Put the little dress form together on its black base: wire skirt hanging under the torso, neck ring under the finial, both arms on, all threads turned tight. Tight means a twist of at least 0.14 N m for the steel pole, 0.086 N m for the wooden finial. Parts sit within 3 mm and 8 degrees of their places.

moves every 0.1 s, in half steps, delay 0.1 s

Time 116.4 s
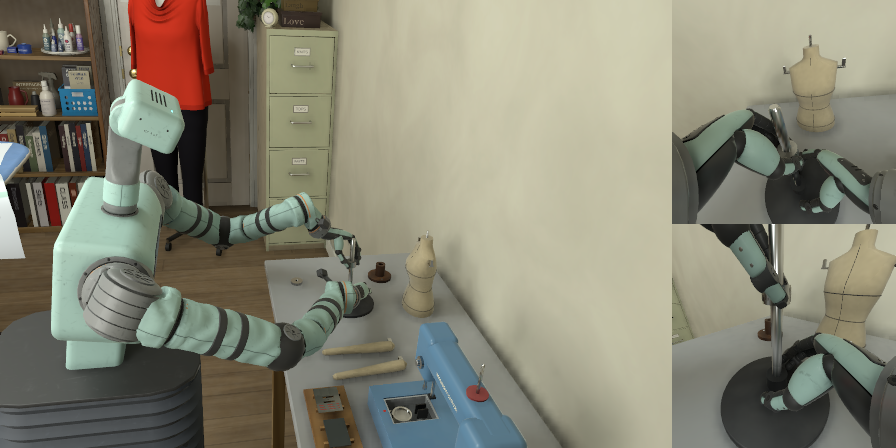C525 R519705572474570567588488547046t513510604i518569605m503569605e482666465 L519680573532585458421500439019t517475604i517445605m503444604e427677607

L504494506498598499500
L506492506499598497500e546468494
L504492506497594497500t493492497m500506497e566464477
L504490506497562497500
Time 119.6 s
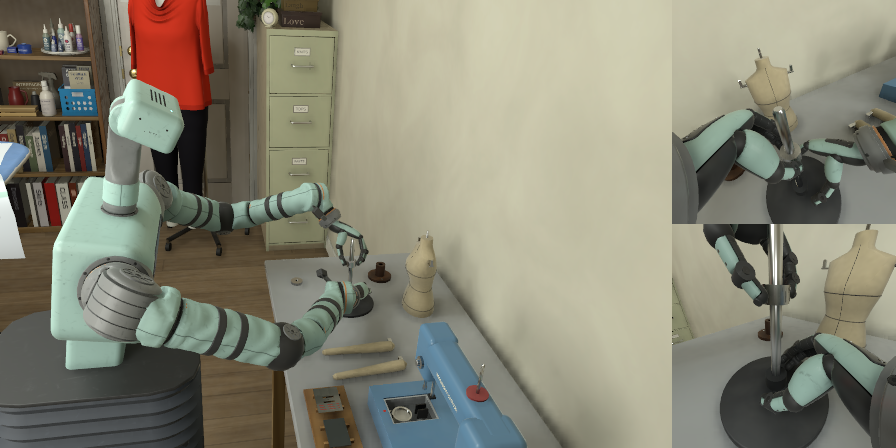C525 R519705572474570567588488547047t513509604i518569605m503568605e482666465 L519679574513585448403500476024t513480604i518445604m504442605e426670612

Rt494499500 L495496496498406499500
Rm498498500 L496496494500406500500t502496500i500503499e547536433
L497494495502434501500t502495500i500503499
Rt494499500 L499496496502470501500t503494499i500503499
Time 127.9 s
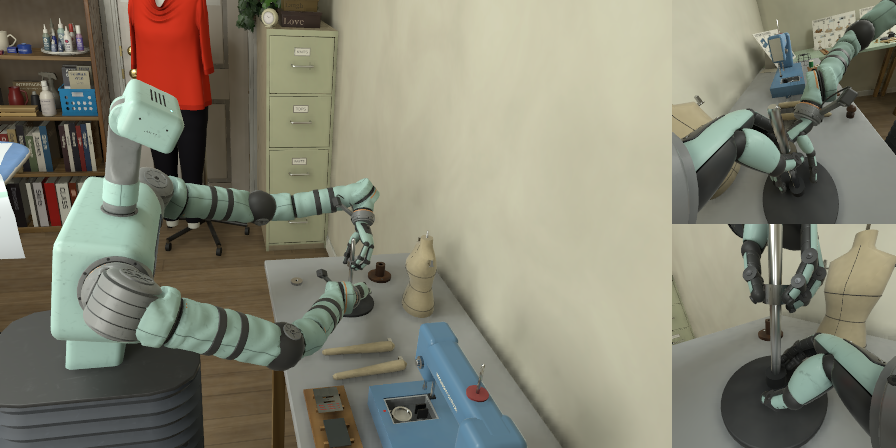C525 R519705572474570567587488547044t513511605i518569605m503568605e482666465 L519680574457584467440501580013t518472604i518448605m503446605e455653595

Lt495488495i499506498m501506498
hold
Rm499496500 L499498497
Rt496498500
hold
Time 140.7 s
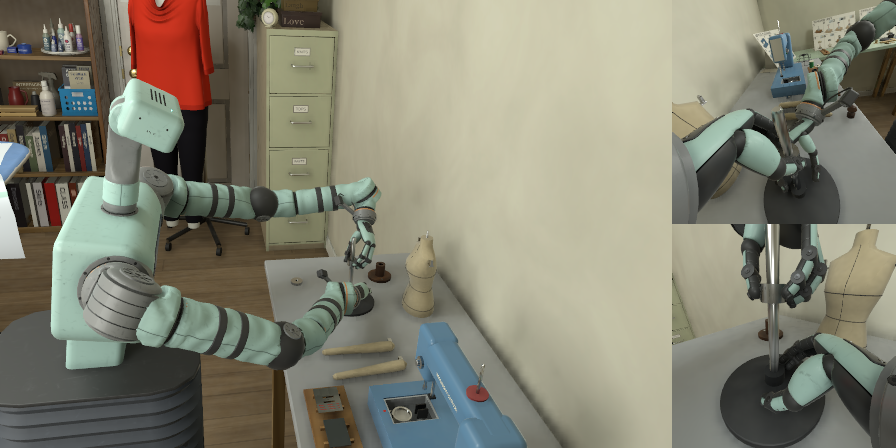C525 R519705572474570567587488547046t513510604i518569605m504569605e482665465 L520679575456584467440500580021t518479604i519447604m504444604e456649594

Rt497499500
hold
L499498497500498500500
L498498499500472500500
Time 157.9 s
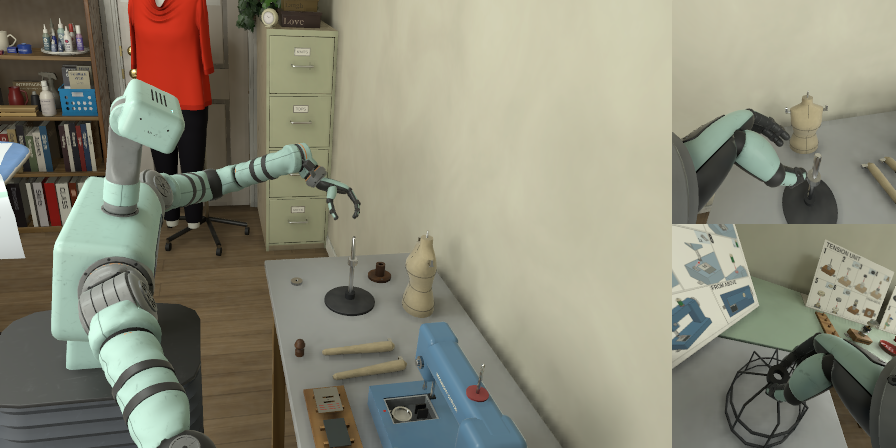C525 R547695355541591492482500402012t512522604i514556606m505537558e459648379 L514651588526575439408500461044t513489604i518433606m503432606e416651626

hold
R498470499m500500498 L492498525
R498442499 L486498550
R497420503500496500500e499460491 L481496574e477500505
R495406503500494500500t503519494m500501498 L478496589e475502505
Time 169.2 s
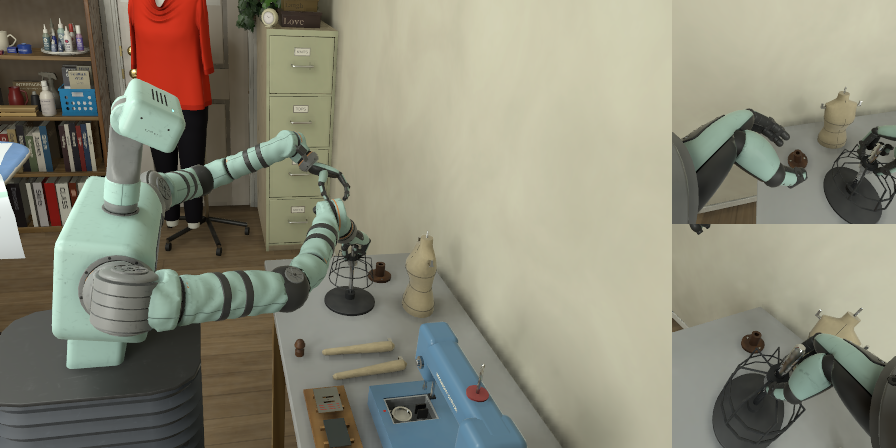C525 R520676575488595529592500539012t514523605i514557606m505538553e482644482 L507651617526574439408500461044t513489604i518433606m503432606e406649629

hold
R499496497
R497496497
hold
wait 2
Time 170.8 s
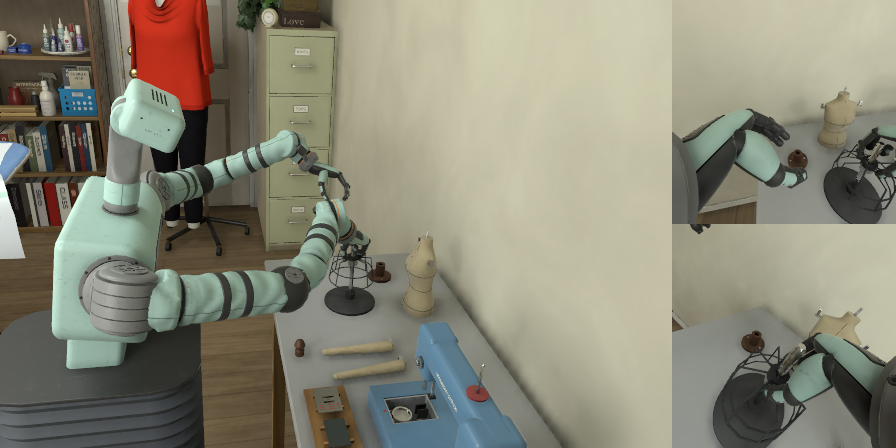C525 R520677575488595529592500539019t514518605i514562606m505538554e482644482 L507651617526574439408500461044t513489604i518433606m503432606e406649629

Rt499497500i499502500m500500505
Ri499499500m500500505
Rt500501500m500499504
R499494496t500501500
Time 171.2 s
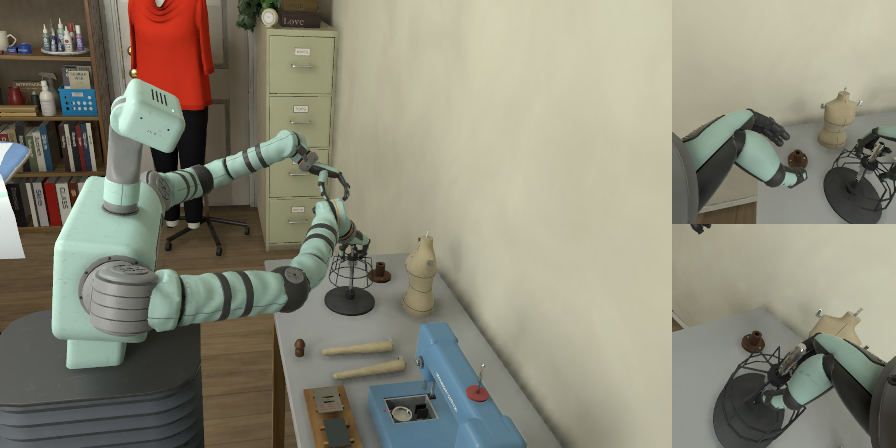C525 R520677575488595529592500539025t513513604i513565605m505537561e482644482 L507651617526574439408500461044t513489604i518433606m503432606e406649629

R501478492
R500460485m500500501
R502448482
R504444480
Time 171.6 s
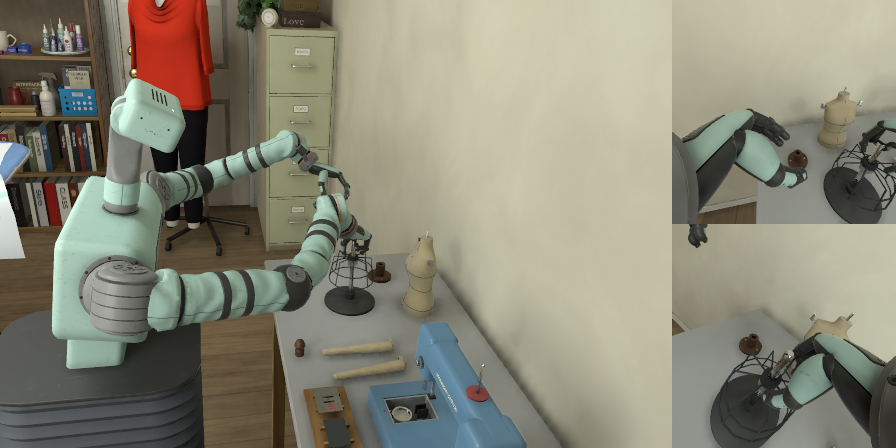C525 R520670573488595529592500539024t513514604i513565605m505536562e484642480 L507651617526574438408500461044t513489604i518433606m503432606e406649629

R504452482
R502464488
R501480492
hold
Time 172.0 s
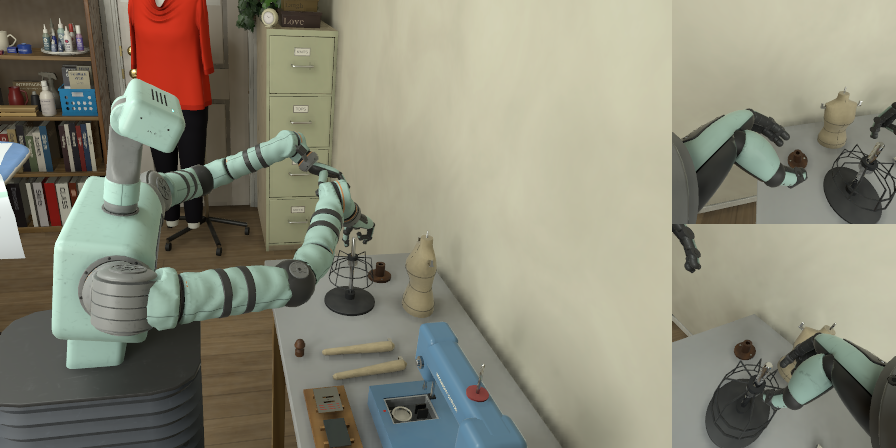C525 R521662571488595529592500539024t513514604i513565605m505536562e485639478 L507651617526574439408500461044t513489604i518433606m503432606e406649629

hold
R497496497
Rt500498501i500503501m500500503
Rt500491501i501511501m499503517
Rt500483500i504519500m498521535
Rt500480498i503519498m499542537
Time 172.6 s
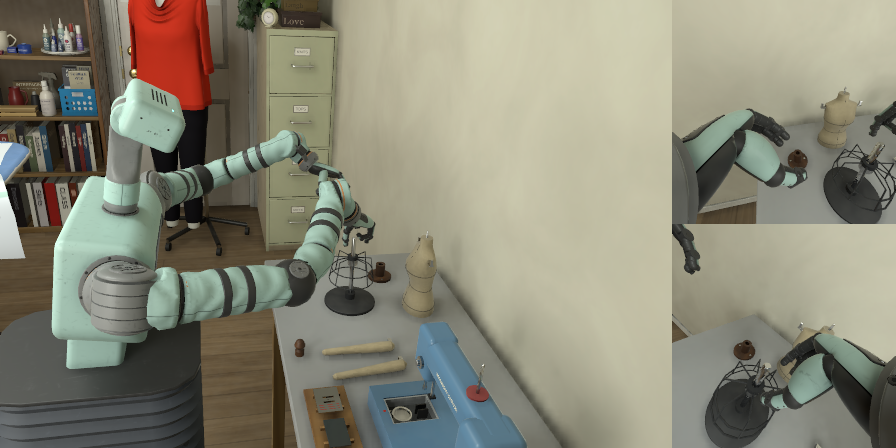C525 R521662571488595529592500539033t513508605i513572606m504537574e485638478 L507651617526574439408500461044t513489604i518433606m503432606e406649629

Rt500484498i502513498m499548524
Ri502506498m500528508
Rm500517500
hold
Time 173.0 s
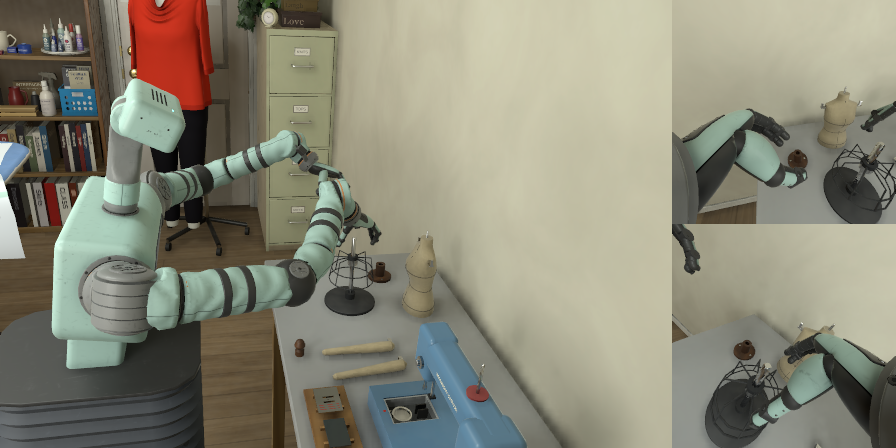C525 R521662571488595529592500539080t513490603i517587605m503583606e485638478 L507651617526574439408500461044t513489604i518433606m503432606e406649629

hold
R499472497t500502501i501500500m500497500
R499444497t500507501i501494500m500491500
R497426497t500511501i500490500m500488500
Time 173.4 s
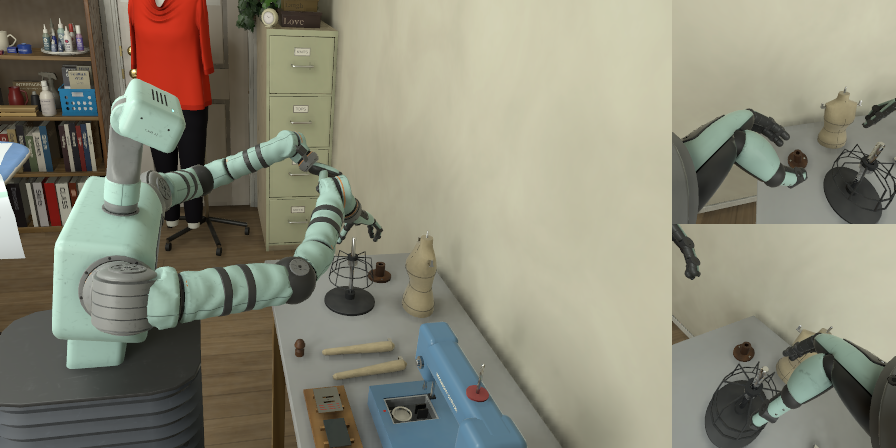C525 R521658571488595529592500539080t513490603i518584606m503587605e485637479 L507651617526574439408500461044t513489604i518433606m503432606e406649629

R497420497t500512501m500488500
R497432497i500498499m500495500
R497452497t500506499i500497500m500495500
R499474497t500501499i500501500m500499500
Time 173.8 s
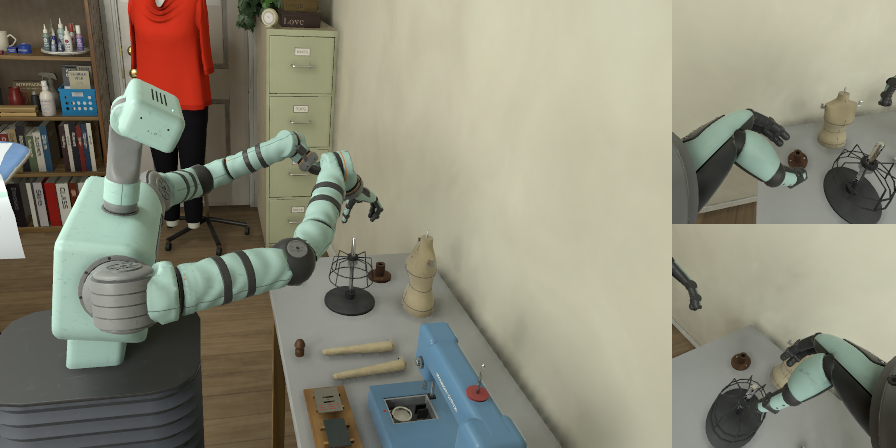C525 R521644571488595529592500539059t513504606i518576605m503575605e485628481 L507651617526574439408500461044t513489604i518433606m503432606e406649629

R499490496t500499500i500495500m500496500
Rt500499500i500498500m500499500
Rt500501500i500499500
Rt500509500i500497500m500498500
Rt501516499i500492500m500495499
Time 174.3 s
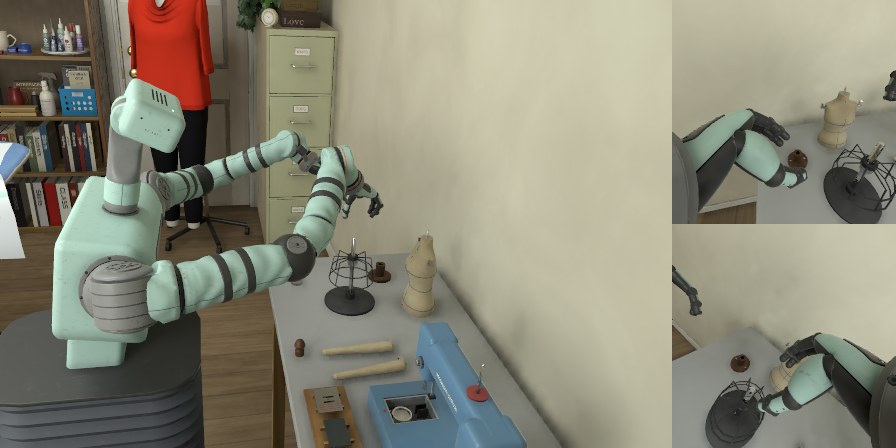C525 R521642571488595529592500539056t513504605i518573605m504572605e485626481 L507651617526574439408500461044t513489604i518433606m503432606e406649629

Rt500498499i500501500m500501500 B500504500
Rt500495499i500503500m500502500 B500512500
B499521500
B499529501
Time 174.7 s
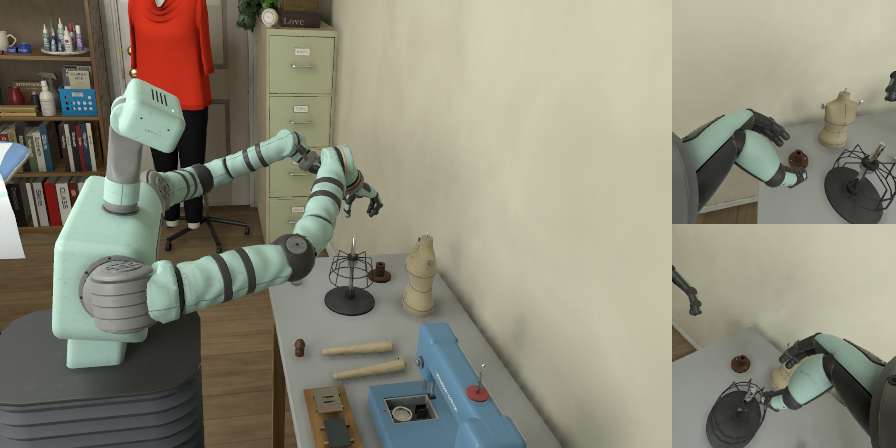C525 R521642572488595529592500539050t513509605i518571606m504572605e484626484 L507651618526575439408500461044t513489604i518433606m503432606e406649631

Rt500499500 B499536501
B499543500
B498549500
B498555501
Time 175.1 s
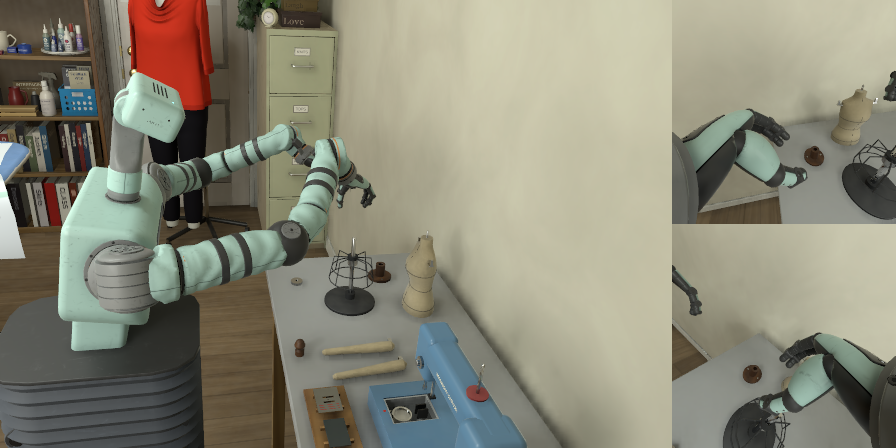C525 R517642588488595529592500539053t513506604i518572606m504572605e480626499 L503651634526574439408500461044t513489604i518433606m503432606e402649646

B498560501
B498563501
B498566501
B498568501
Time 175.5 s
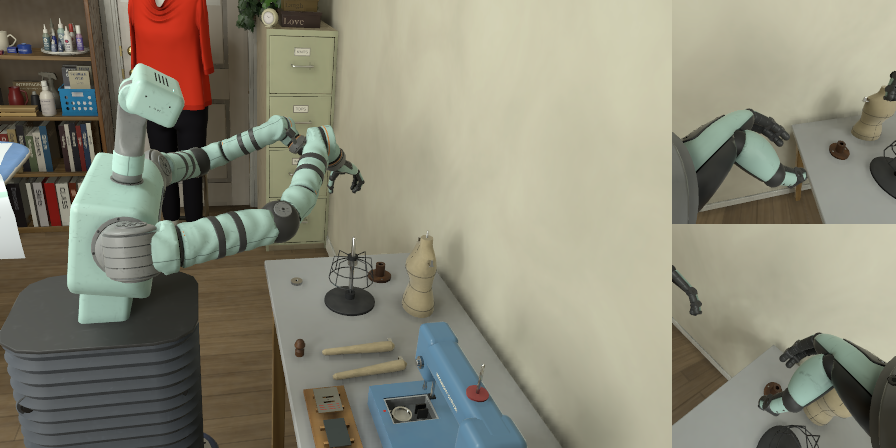C525 R509642617488595529592500539053t513506604i518572606m504572605e472626531 L495651663526574439408500460044t513489604i518433606m503432606e393649678

B498568501
B498567501
B498565501
B498562501
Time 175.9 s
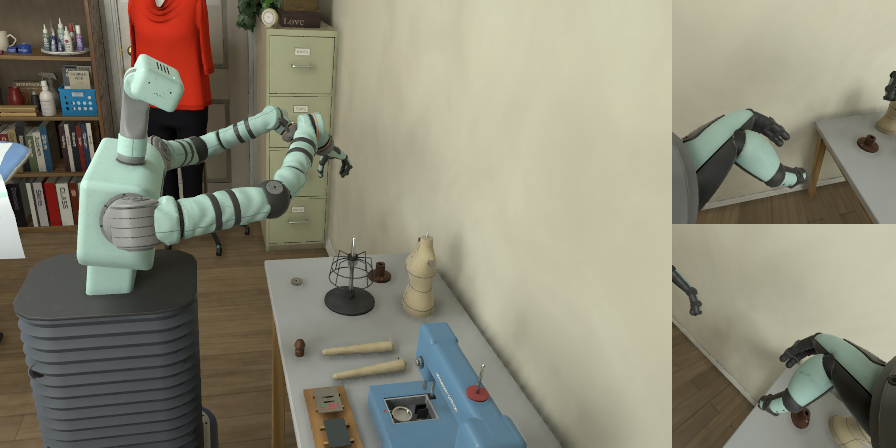C525 R502642643488595529592500540053t513506604i518572606m504572605e466626553 L488651689527574439408500460044t513489604i518433606m503432606e387649700

B498559501
B498554501
B499548501
B499541501
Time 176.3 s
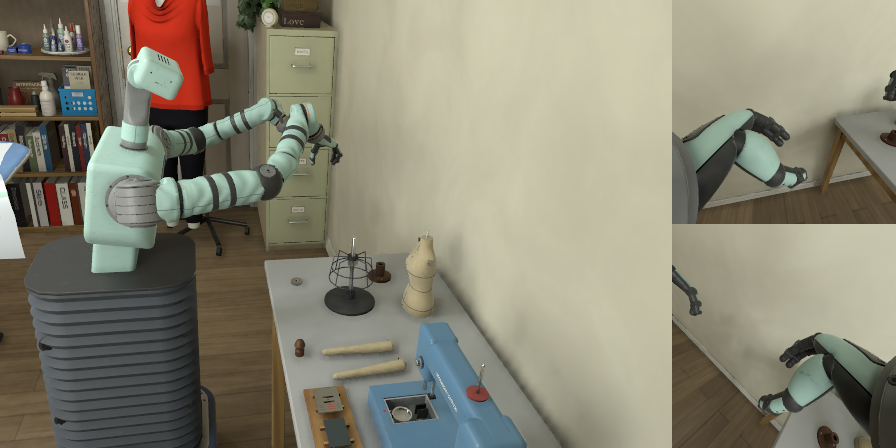C525 R495642671488595529592500540053t513506604i518572606m504572605e459627583 L480651717527574439408500460044t513489604i518433606m503432606e379649730

B499534500
B499526500
B499518500
B500509500
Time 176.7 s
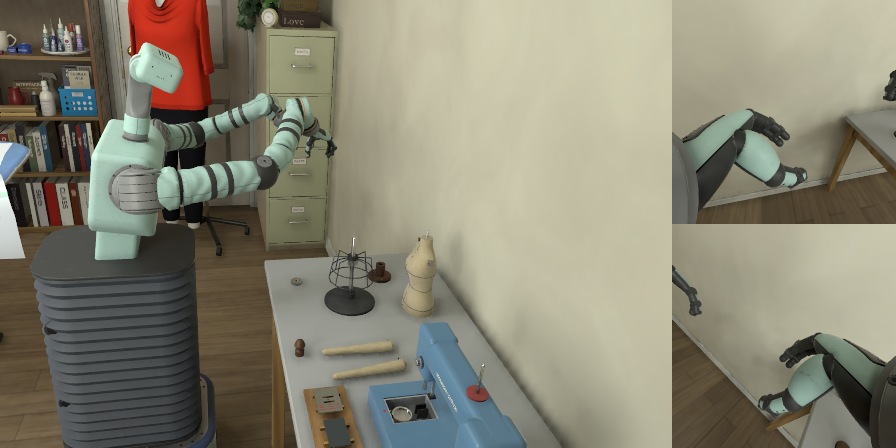C525 R491642684488595529592500540053t513506604i518572606m504572605e456627593 L477651730527574439408500460044t513489604i518433606m503432606e376649740

hold
hold
hold
hold
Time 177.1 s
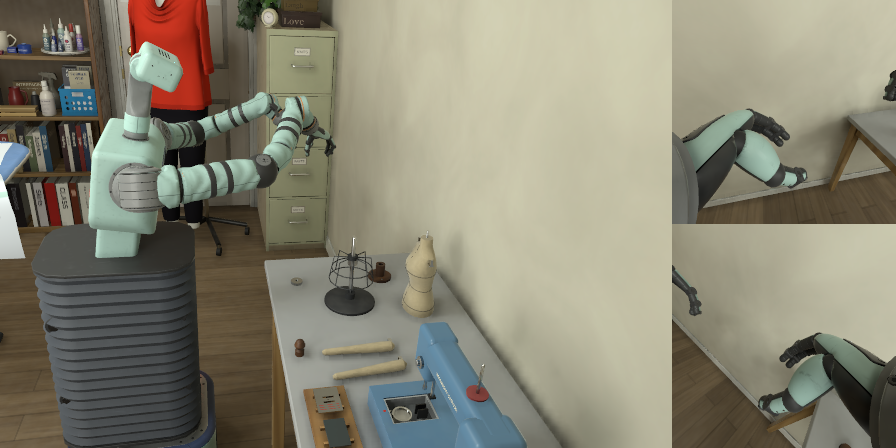C525 R491642685488595529592500540053t513506604i518572606m504572605e455627595 L476651731527575439408500460044t513489604i518433606m503432606e375649742

hold
hold
hold
hold
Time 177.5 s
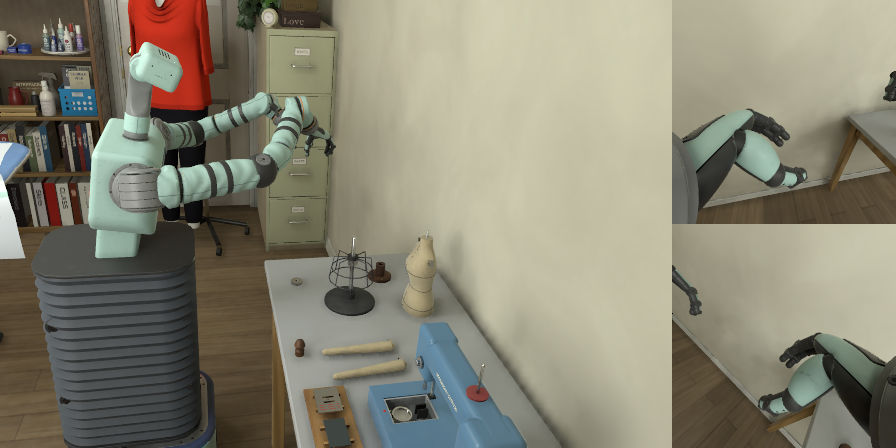C525 R491642686488595529592500540053t513506604i518572606m504572605e455626595 L476651732527574439408500460044t513489604i518433606m503432606e375649742

hold
hold
R507498477503508499500
R518500456505518497500
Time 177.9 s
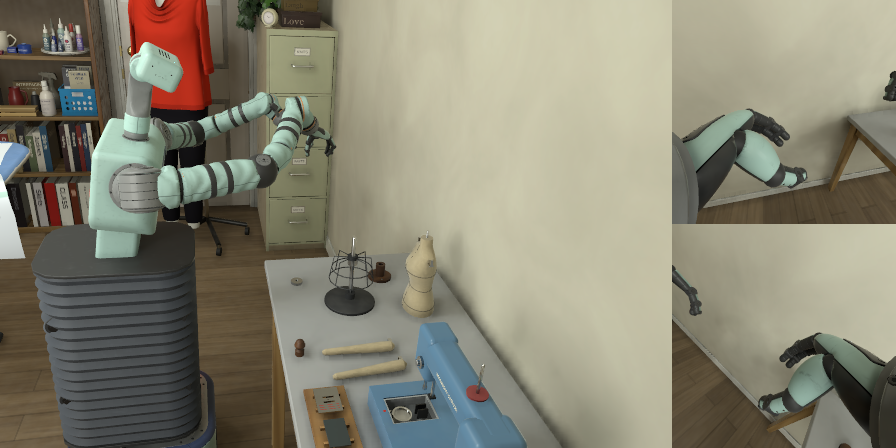C525 R491642685488595529592500540053t513506604i518572606m504572605e455627595 L476651731527574439408500460044t513489604i518433606m503432606e375649742

R529502436508526496500
R537502424509530497500
R541502417509534497500
R540504414508536494500
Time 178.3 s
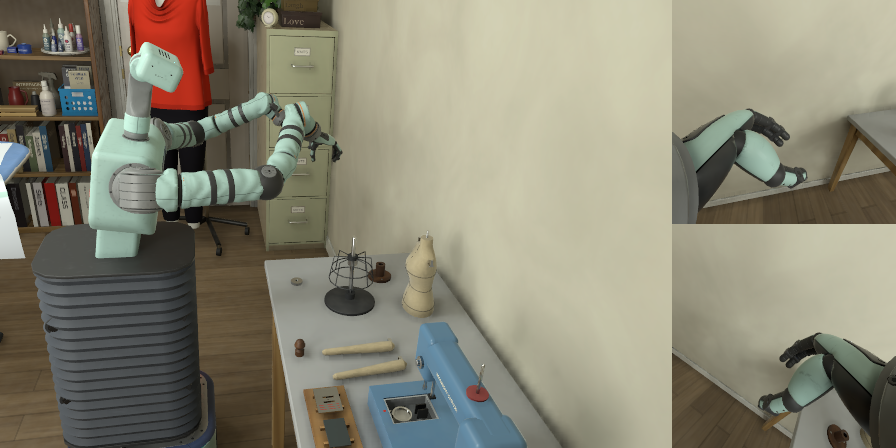C525 R498643673496593536597495523053t513506604i518572606m504572605e461632584 L476651731527574439408500460044t513489604i518433606m503432606e375649742

R540504416508536494500
R541502417509536497500
R542502415509536497500
R542504415508536494500
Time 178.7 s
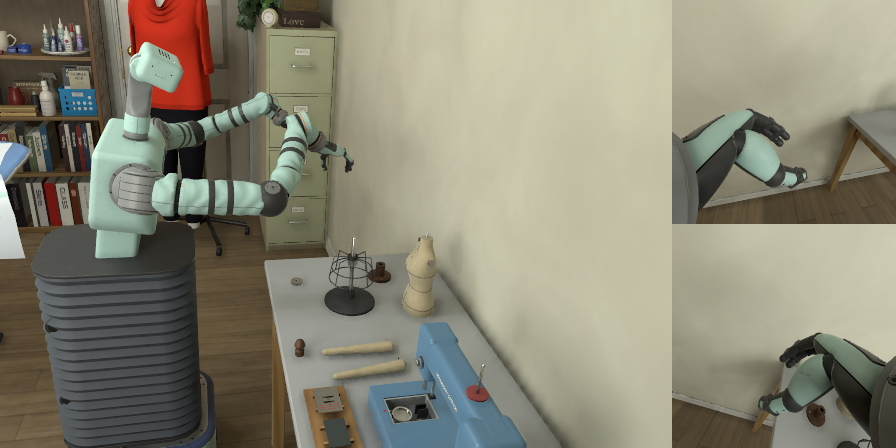C525 R509644653512590542599491492053t513506604i518572606m504572605e465638568 L476651731527574439408500460044t513489604i518433606m503432606e375649742

R542504415508536494500
R542504415510536495500e502510454
R541504417510536495500e501508456
R541504417508536494500
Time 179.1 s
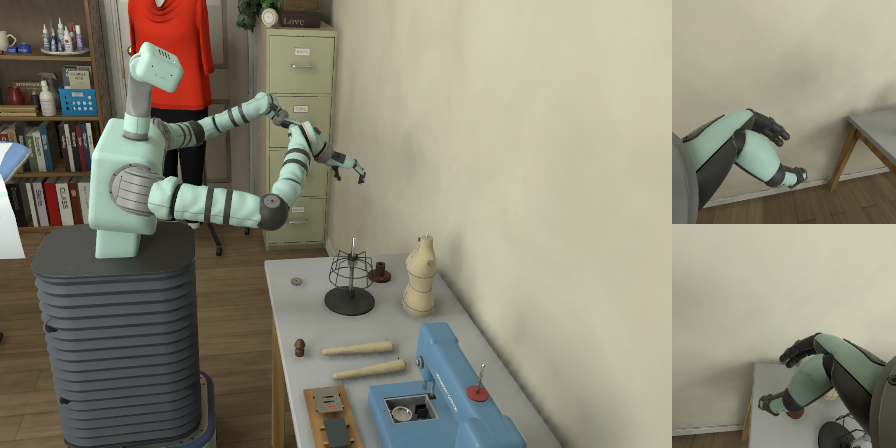C525 R519646635527586544593489465053t513506604i518572606m504572605e466641557 L476651731527574439408500460044t513489604i518433606m503432606e375649742

R541504417508536496500
R543502417510536495500
R541504419510536495500
R541504417508536494500
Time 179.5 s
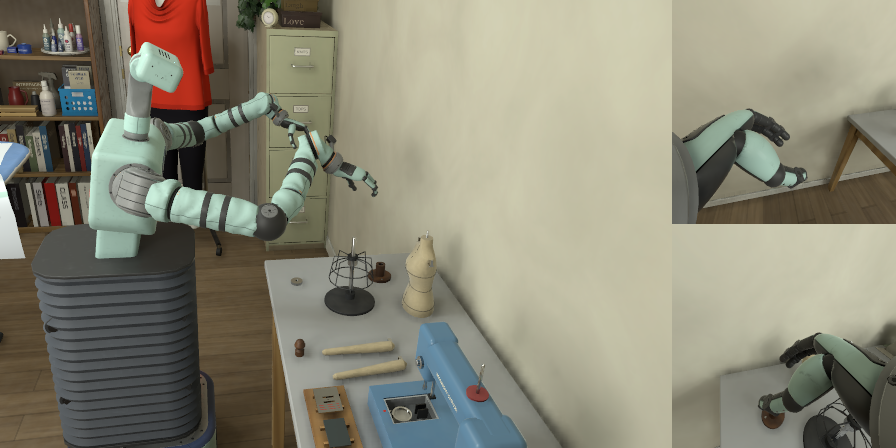C525 R528647620539582541582489443053t513506604i518572606m504572605e465643551 L476651731527574439408500460044t513489604i518433606m503432606e375649742

R541504417508536494500e497500476
R541504419510536495500
R541504419510534495500
R543504419508534494500
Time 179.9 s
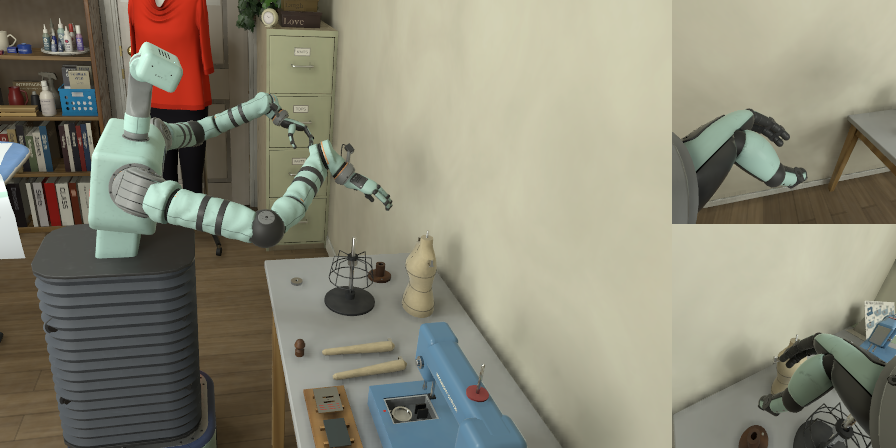C525 R538648602553578534563492423053t513506604i518572606m504572605e464644545 L476651731527574439408500460044t513489604i518433606m503432606e375649742

R543504419508536494500
R540504420510536495500e501492496
R536502426508532494500e503488499
R532500434506528496500e503488503
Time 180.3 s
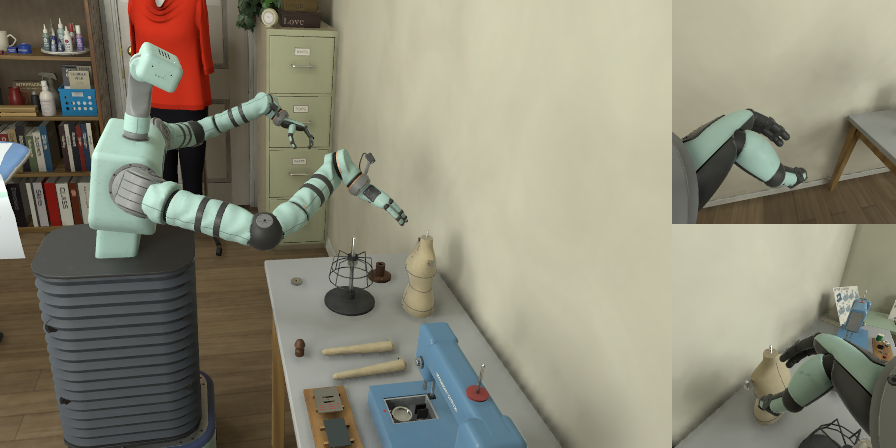C525 R550650582564573523537497407053t513506604i518572606m504572605e464643542 L476651731527574439408500460044t513489604i518433606m503432606e375649742

R525502449506522496500
R516500463505518497500
R507498479503510499500
hold
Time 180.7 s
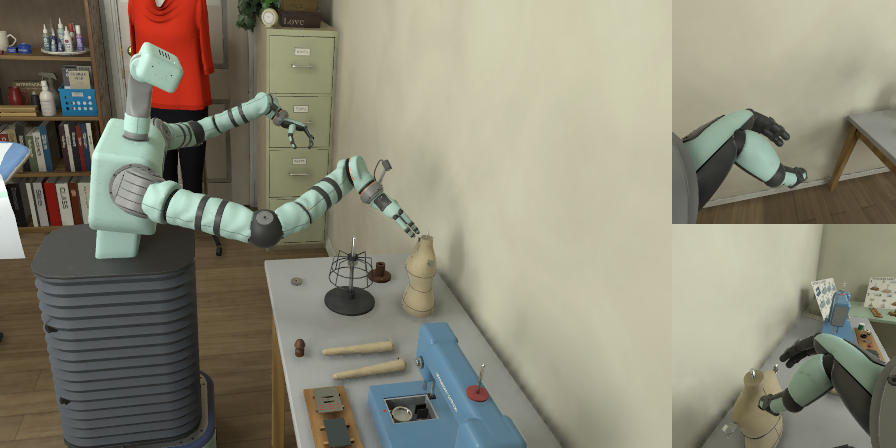C525 R555650573568571516524500403053t513506604i518572606m504572605e464642543 L476651731527574439408500460044t513489604i518433606m503432606e375649742

hold
hold
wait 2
R498498499
R497498501
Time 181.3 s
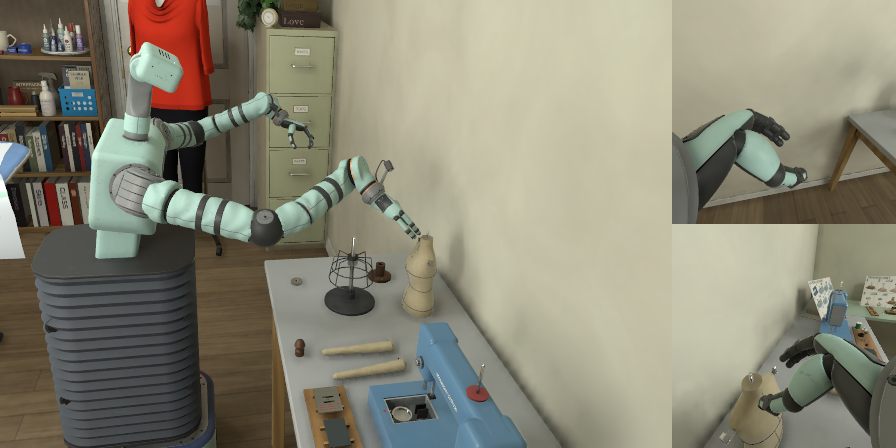C525 R555651572569571516522500403053t513506604i518572606m504572605e464642543 L476651731527574439408500460044t513489604i518433606m503432606e375649742

hold
hold
hold
R516514501
R534530505
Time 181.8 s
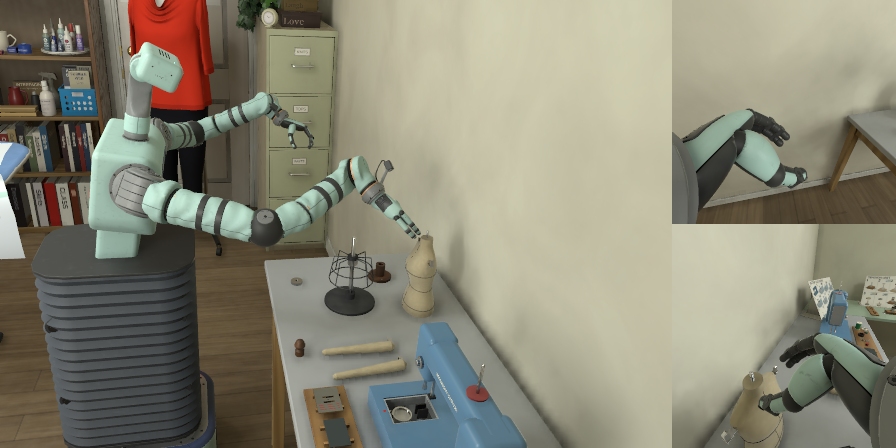C525 R555651573569571516522500403053t513506604i518572606m504572605e464642544 L476651731527574439408500460044t513489604i518433606m503432606e375649742

R536534507
R532532506
R526524504
R518518502
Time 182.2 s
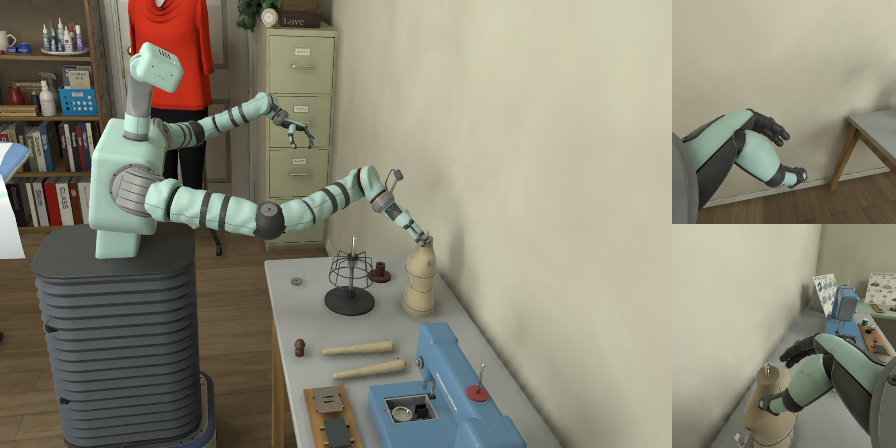C525 R564659575569571515522500402053t513506604i518572606m504572605e466640553 L476651731527574439408500460044t513489604i518433606m503432606e375649742

R508508501
R499502497
hold
hold
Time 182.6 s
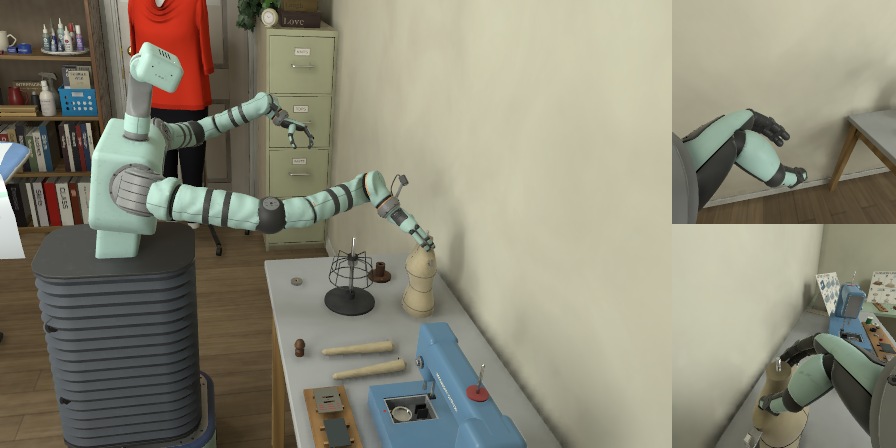C525 R566661575569571515522500403053t513506604i518572606m504572605e466640555 L476651731527574439408500460044t513489604i518433606m503432606e375649742

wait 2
Rt500506500i500496500m500495500
hold
Ri500496500m500495500
Rt500504500i500495500m500495500
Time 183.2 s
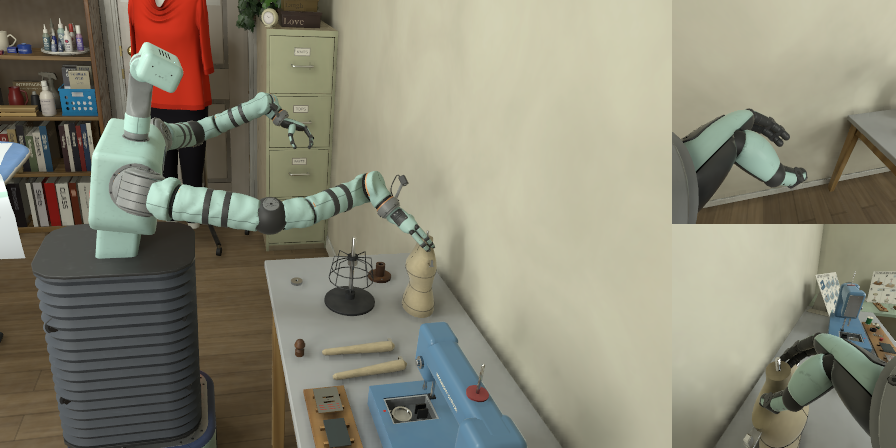C525 R566661575569571515522500403047t513510604i518569606m504569605e466640555 L476651731527574439408500460044t513489604i518433606m503432606e375649742

Rt500504500i500495500m500495500
Rt500504500i500495500m500495500
Rt500504500i500494500m500495500
Rt500504500i500494500m500495500
